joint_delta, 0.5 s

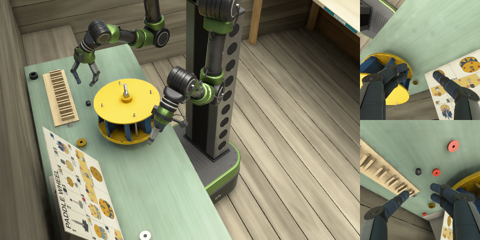R joints -6 -13 137 -23 -85 -123, 444 -200 127, 27 22 -94, -64 77 0, 42, tips 0 -30 146, 12 29 147, -12 29 147. L joints 23 0 140 10 -97 -160, 445 300 204, 17 -29 -94, 87 50 0, 51, tips 0 35 145, 12 -34 146, -12 -33 147. Torso joints 589. Base. Camera 978 1082 1230, -45 -54 -71, -77 64 -1

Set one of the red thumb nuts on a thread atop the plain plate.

R425639340509505432501t500500500i500500500m500500500 L500499499500501500501t500500500i500500500m500499500 B500500500
